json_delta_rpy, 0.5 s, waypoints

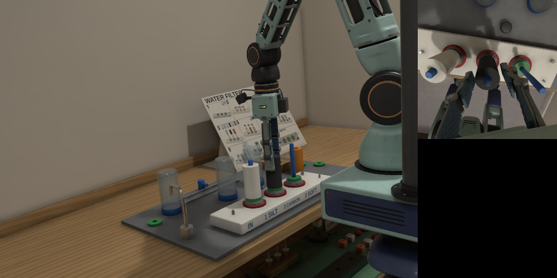R 375 -31 1005, 0 0 -100, 41 -91 0, 53. Base. Camera -392 891 1353, 72 -66 -22, -69 -72 -11

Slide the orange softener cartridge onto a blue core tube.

{"arm": {"position": {"x": 2.7, "y": -5.3, "z": 46.9}}}
